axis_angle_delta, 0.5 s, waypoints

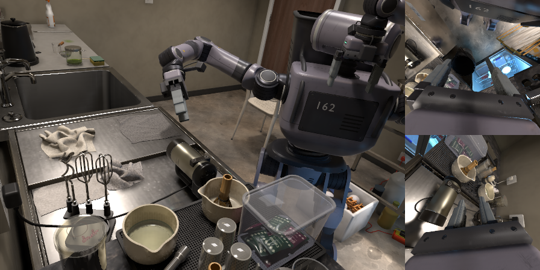R 393 -482 233, 75 42 -50, 60 -13 79, 32. L 277 -39 362, 0 0 -100, 0 100 0, 94. Camera 1123 -314 597, -86 -12 -49, -20 97 11

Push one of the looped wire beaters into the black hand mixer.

right position: 5.3 -5.4 -5.1; rotation: 0.76 0.14 -0.64 33.9
left position: 0.0 0.0 0.0
